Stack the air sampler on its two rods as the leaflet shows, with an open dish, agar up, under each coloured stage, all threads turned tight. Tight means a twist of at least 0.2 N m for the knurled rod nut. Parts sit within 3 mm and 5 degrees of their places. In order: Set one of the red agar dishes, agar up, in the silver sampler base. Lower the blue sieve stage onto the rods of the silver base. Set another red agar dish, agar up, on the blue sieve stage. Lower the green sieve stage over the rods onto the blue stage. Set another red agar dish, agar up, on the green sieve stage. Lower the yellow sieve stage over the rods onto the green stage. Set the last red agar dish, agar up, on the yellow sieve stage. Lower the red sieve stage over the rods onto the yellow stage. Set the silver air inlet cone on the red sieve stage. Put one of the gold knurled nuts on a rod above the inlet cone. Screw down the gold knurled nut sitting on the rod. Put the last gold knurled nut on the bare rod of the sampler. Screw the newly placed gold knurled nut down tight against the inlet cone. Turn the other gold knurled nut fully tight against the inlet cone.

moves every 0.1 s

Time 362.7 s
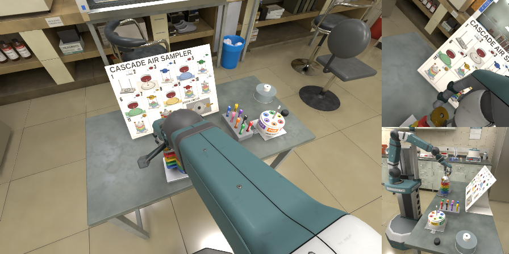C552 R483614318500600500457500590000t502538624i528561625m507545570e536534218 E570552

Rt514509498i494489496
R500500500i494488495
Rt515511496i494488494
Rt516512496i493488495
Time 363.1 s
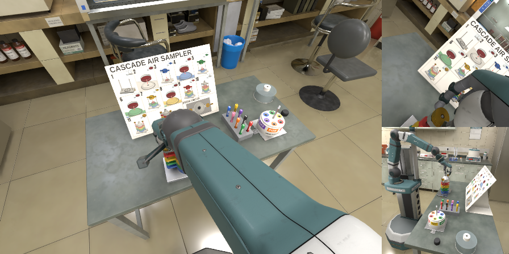C552 R483614318500600500456500590003t502536624i525562625m507545570e536534218 E570552

Rt516513495i493487495
Rt517514495
Rt516516495i496486495
Rt515518495i498485495
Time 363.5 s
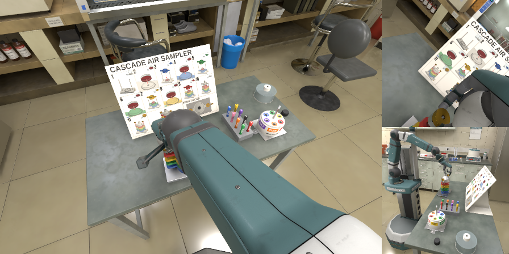C552 R483614318500600500456500590008t507531624i517565625m507545570e536534218 E570552

Rt510514496i499488496
Rt509504499i499498499
Rt508496500i498505500
Rt507496500i498505500
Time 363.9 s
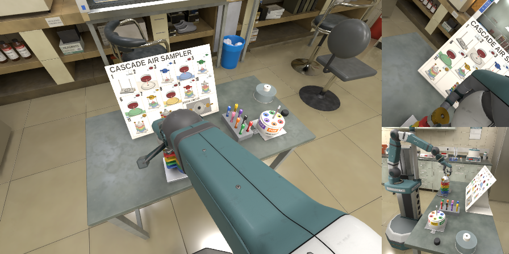C552 R483614318500600500456500590012t512529624i515568625m507545570e536534218 E570552

hold
Ri500502500
Rt499499500
Rt500500501
Rt500499500i500499500m500500502
Rt499498500i500498500
Rm500500502
Rt499504500i500496500m500499503
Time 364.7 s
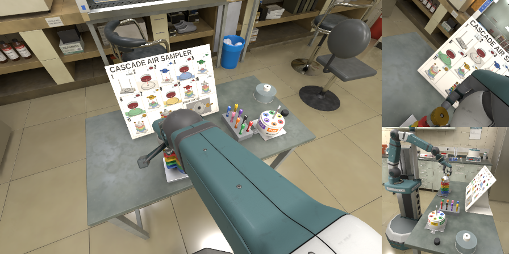C552 R483614318500600500457500590017t515525624i515570625m507544572e536534218 E570552

Rt500505500i500496500
Ri500496500
Rt500504500i501500500
Rt501504499i501495499
Rt501510497i501489497m500500497
Rt502515495i502484495
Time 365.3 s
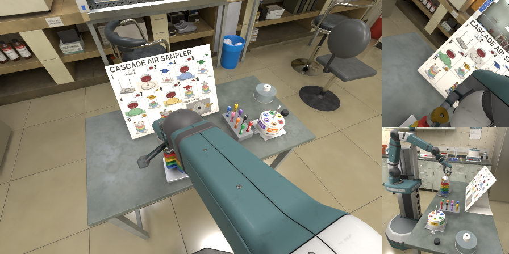C552 R483614318500600500457500590010t515530624i515567625m507543572e536534218 E570552

Rt501514496i502485496m500500497
Rt501514496i502485496m500500497
Rm500500497
Rm500500497
hold
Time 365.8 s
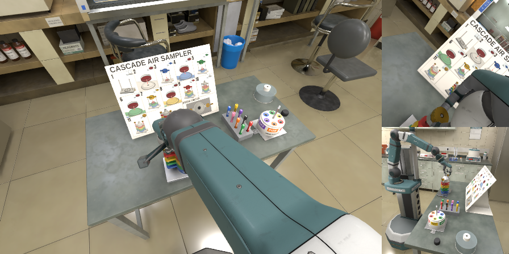C552 R483614318500600500457500590009t515530624i515566625m507543568e536534218 E570552

Rm500500497
hold
Rm500500497
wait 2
Rm500501498
hold
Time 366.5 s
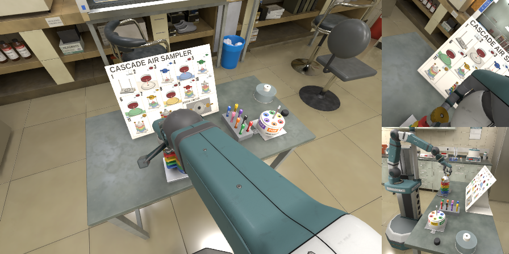C552 R483614318500600500457500590010t515530624i515566625m507544563e536534218 E570552

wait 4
Rt501511497i502489497m500500501
Rt500498500i500502500m500500502
Rt499495500i501505500m500500503
Rt494496500i505503500
Rt488501500i511499500m500500502
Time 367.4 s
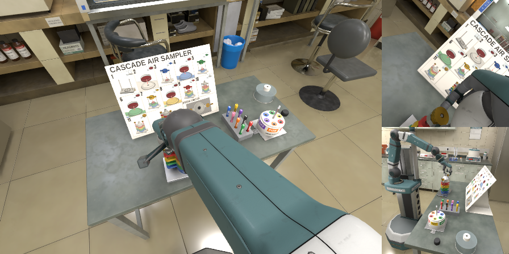C552 R483614318500600500457500590016t514527624i517570625m507544565e536534218 E570552

Rt485506500i514495500m500500502
Rt489508500i511493500
Rt497510500i503491499m500500502
Rt507513499i496487497
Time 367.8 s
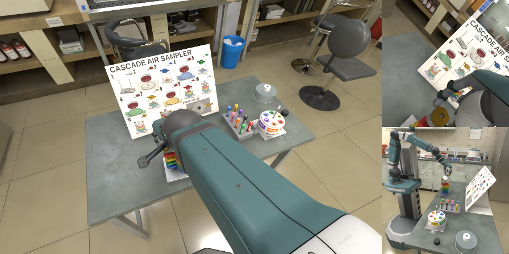C552 R483614318500600500457500590005t499534624i530563625m507544567e536534218 E570552

Rt512516497i492484495
Rt514510498i494488496
Ri494488496
Rt514510498m500500501
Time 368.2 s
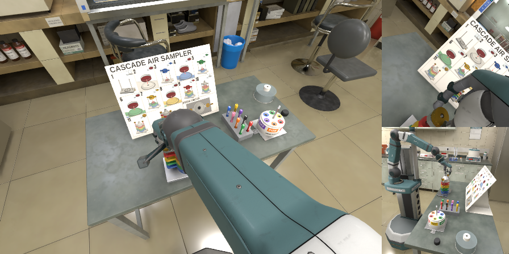C552 R483614318500600500456500590001t502536624i528561625m507544568e536534218 E570552

Rt514511497i493488495
Rt515511496
Rt516512496i493487495
Rt517514496i494487495
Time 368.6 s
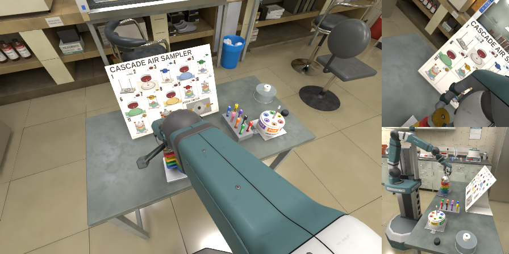C552 R483614318500600500456500590005t503534623i523563625m507544569e536534218 E570552

Rt517515495
Ri497485495
Rt508498500i496502500
Rt506496500i497504500
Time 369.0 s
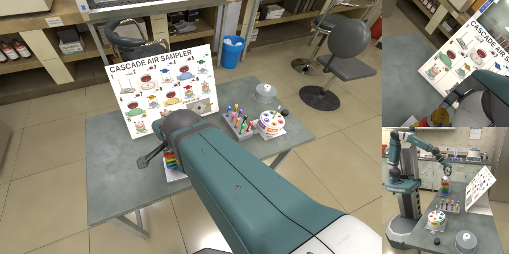C552 R483614318500600500456500590010t511530624i517566625m507544569e536534218 E570552

Rt504495500i498505499
Rt499497500i503503500
Rt491500500i509500500
Rt486505500i514496500
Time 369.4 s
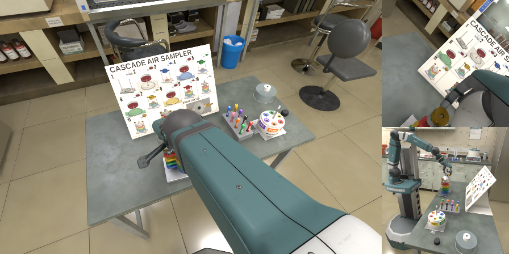C552 R483614318500600500457500590016t512526624i519571625m507544569e536534218 E570552

Rt486508500i513493500
Rt493509500i506492499
Rt503512499i498488498
Rt511515498i493485496
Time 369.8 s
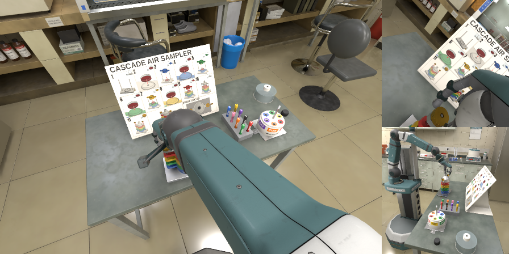C552 R483614318500600500457500590002t500536624i530561625m507544569e536534218 E570552

Rt512515497i492485495
Rt514509499i494488496
Rt514509498i494488496
Rt514510497i494488495
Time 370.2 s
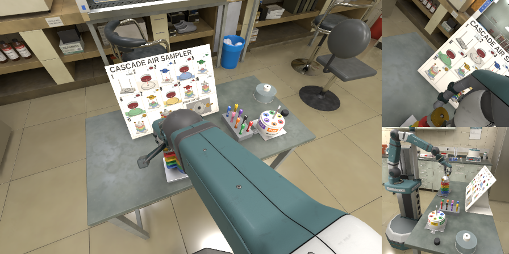C552 R483614318500600500457500590002t503536624i527561625m507544569e536534218 E570552

Rt514511496i493488494
Rt515512496
Rt515513496i494487495
Rt515515495i495486495
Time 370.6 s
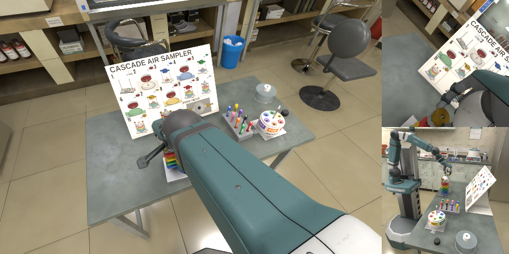C552 R483614318500600500456500590006t506533624i522564625m507544569e536534218 E570552

Rt514516495i496485495
hold
Rt507497500i498503500
Rt505495500i498505500
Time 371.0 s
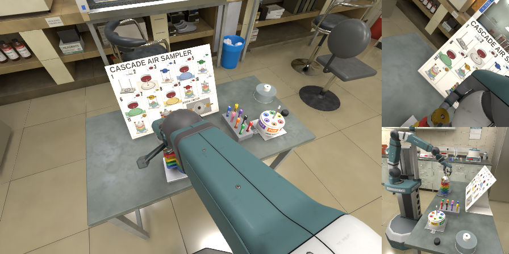C552 R483614318500600500456500590010t511530624i516566625m507544569e536534218 E570552

Rt502495500i500505500
Rt495498500i506501500
Rt488503500i512497500
Rt486507500i514494500
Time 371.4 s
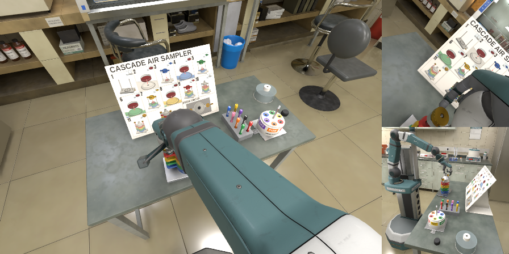C552 R483614318500600500457500590015t509526625i522569625m507544569e536534218 E570552

Rt490508500i510493500
Rt499510499i502491498
Rt508514498i495486496
Rt512516497i492484495
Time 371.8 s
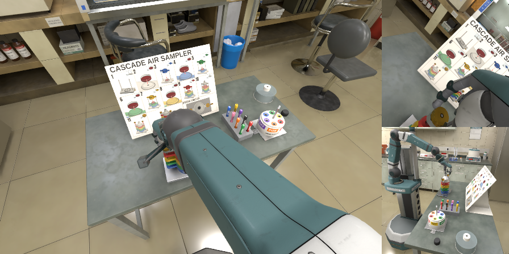C552 R483614318500600500457500590002t501536624i530561624m507544569e536534218 E570552

Rt513510499i493488497
Rt513509498
Rt514510497i494488495
Ri494488495
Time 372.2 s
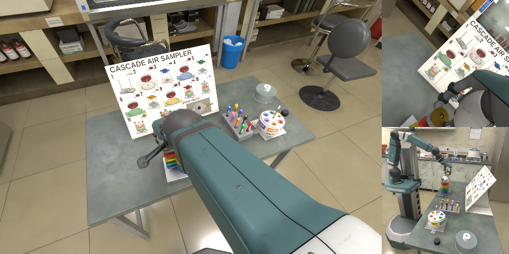C552 R483614318500600500456500590002t503536624i527561625m507544569e536534218 E570552

Rt515512496i493488494
Rt516513496
Rt516514495i494486494
Rt515515495i495485495
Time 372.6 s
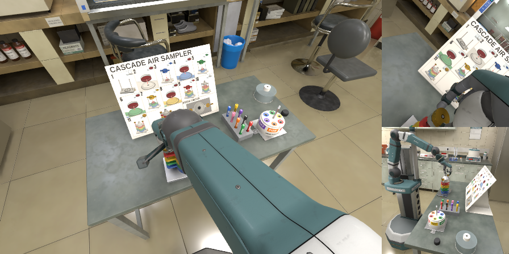C552 R483614318500600500456500590007t506533624i521564625m507544569e536534218 E570552

hold
Rt508498500i497502500
Rt507495500i499504500
Rt505495500i500505500
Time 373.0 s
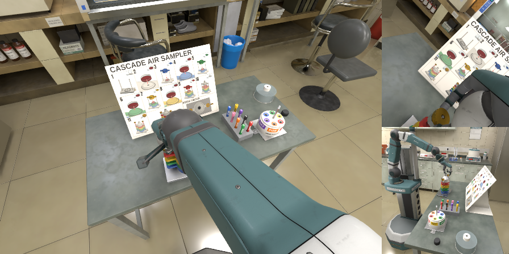C552 R483614318500600500456500590013t513528624i515568625m507544569e536534218 E570552

Rt497498500i504502500
Rt490501500i510499500
Rt486505500i514495500
Rt487507500i512493500
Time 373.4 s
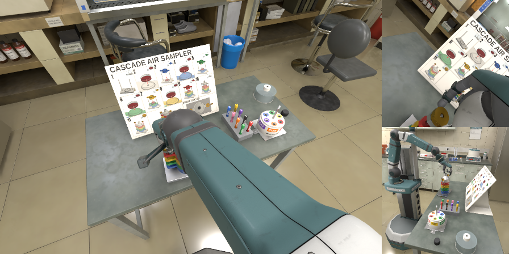C552 R483614318500600500457500590014t506527624i525569625m507544569e536534218 E570552

Rt495509500i505492499
Rt505513499i497488497
Rt512516498i493484496
Rt514510499i493488497
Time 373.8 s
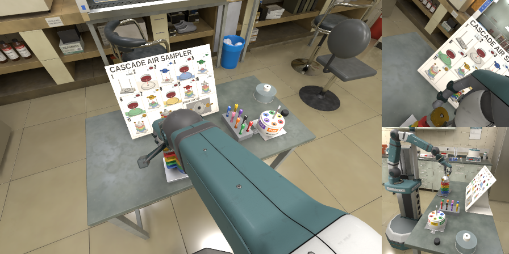C552 R483614318500600500457500590001t502537624i529560625m507544569e536534218 E570552

Ri493488496
Rt513510498
Rt514511497i494488495
Rt515512496i494488494
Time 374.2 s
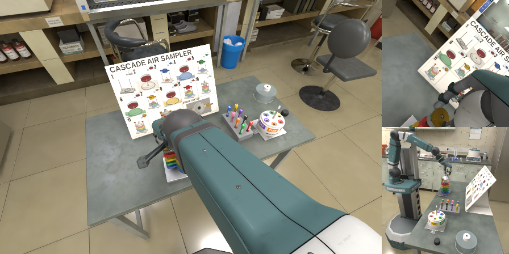C552 R483614318500600500456500590002t502535624i526561625m507544569e536534218 E570552

Rt516512495i494487494
Ri494487494
Rt516515495i494486495
Rt516516495
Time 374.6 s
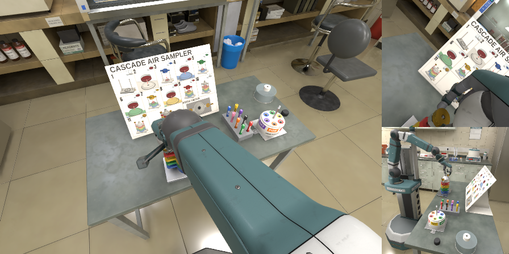C552 R483614318500600500456500590007t505532623i520564625m507544569e536534218 E570552

Rt511516495i498485495
Rt509509497i499491497
Rt508499500i499501500
Rt507495501i498506500
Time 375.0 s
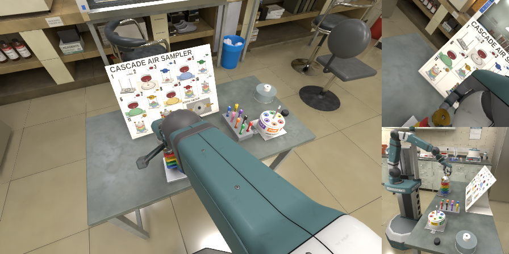C552 R482614318500600500456500590011t509529624i516566625m507544569e536534218 E570552

hold
Rt502497500
Ri500501500
hold
hold
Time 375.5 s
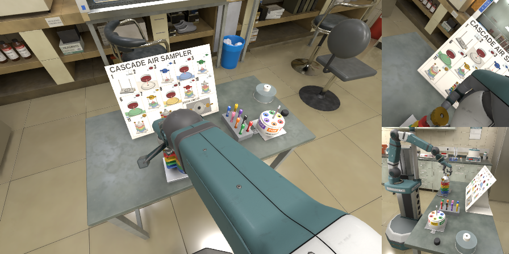C552 R483614318500600500457500590017t515525624i515571625m507544569e536534218 E570552

Rt500499500i500499500m500500502
Rm499500502
Rt500501500m499499505
Rt500504500i500496500
hold
Rt500504500i500496500
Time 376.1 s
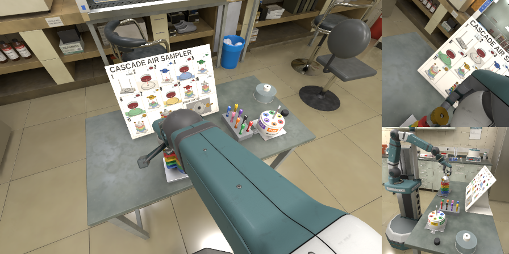C552 R483614318500600500457500590013t515528624i515568625m506543574e536534218 E570552

Rt500503500i500496500
Rt500499500i500499500
Rt500505499i501494499m500500499
Rt501511497i502488497m500500497
Rt501515496i502485496
Rm500500497
Rt501514496i502485496m500500497
Rm500500497
